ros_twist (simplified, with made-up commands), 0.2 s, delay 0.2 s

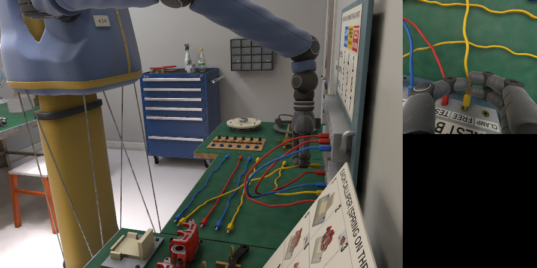R 904 -78 91, 3 -13 -99, -24 96 -13, 0, tips 0 -13 158, 15 6 161, -15 10 160. Base. Camera 1048 -1067 499, -42 86 -29, 90 43 -5

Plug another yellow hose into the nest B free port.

twist: {linear: {x: -0.009, y: -0.008, z: -0.007}, angular: {x: 0.00, y: 0.00, z: 0.00}}
gripper: {position: 0.001}
thumb: {thumb_x: 0.000, thumb_y: 0.000, thumb_z: 0.000}
index: {index_x: 0.000, index_y: 0.000, index_z: 0.000}
middle: {middle_x: 0.000, middle_y: -0.007, middle_z: -0.001}
cmd_vel: {linear: {x: 0.000, y: 0.000}, angular: {z: 0.00}}
